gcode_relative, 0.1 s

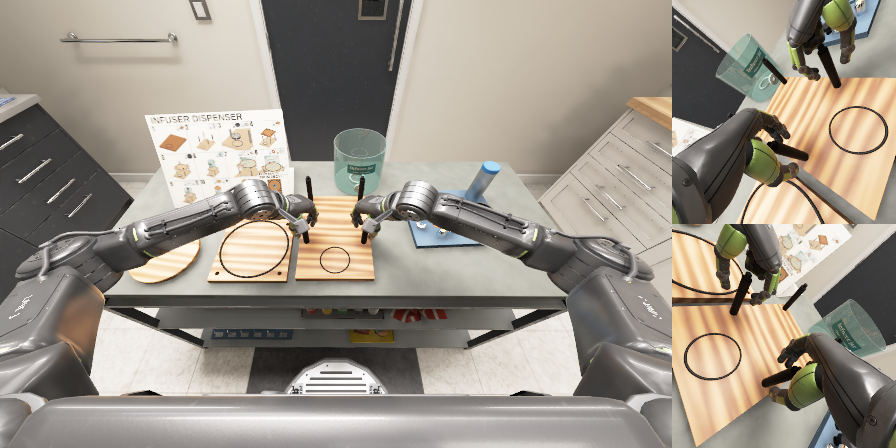R 485 -82 91, 1 1 -100, 82 58 1, 38, tips 15 20 124, 24 73 125, 6 73 125, -10 41 61, -22 40 55. L 487 91 93, 2 3 -100, -82 57 0, 38, tips 15 -20 124, 23 -73 125, 6 -73 125, -10 -40 63, -22 -40 56. Base. Head 0 52. Camera 99 0 602, 62 0 -78, 0 -100 0

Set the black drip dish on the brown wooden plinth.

T1 G91 G1 X0.0 Y0.1 Z4.4 A0.0 B0.0 C0.0 S38.8
T2 G91 G1 X0.0 Y-0.4 Z3.9
